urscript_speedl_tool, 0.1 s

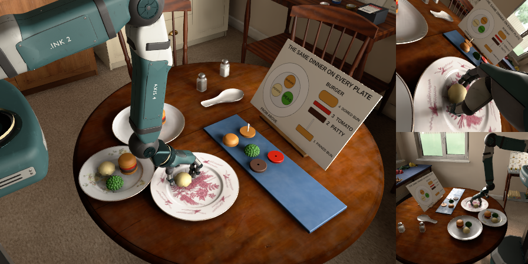R -46 792 701, 0 100 0, 86 0 51, 56, tips 15 11 125, 24 81 126, 7 82 126. Base. Camera 817, 0 65 76, 100 0 0

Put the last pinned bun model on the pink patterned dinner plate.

speedl(in_tool([0.000, 0.000, -0.039, 0.00, 0.00, 0.00]), a=5)
rq_move(106)
set_thumb([0.000, 0.000, 0.000])
set_index([0.000, 0.000, 0.000])
set_middle([0.000, 0.000, 0.000])
set_base([0.000, 0.000, 0.00])
